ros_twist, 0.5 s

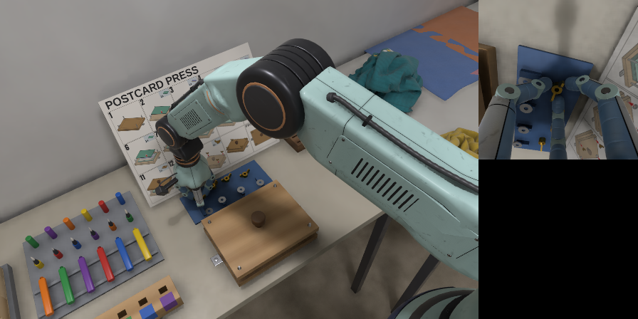R 571 255 801, -1 0 -100, 99 -16 -1, 22, tips 0 -19 147, 17 10 146, -17 10 146. Base. Camera 0 334 1559, 63 -22 -75, -42 -90 -8

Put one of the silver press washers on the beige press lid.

twist: {linear: {x: 0.000, y: 0.000, z: 0.000}, angular: {x: 0.00, y: 0.00, z: 0.00}}
gripper: {position: 0.000}
thumb: {thumb_x: 0.000, thumb_y: 0.002, thumb_z: 0.000}
index: {index_x: -0.001, index_y: -0.001, index_z: 0.000}
middle: {middle_x: 0.011, middle_y: -0.005, middle_z: 0.000}
cmd_vel: {linear: {x: 0.000, y: 0.000}, angular: {z: 0.000}}
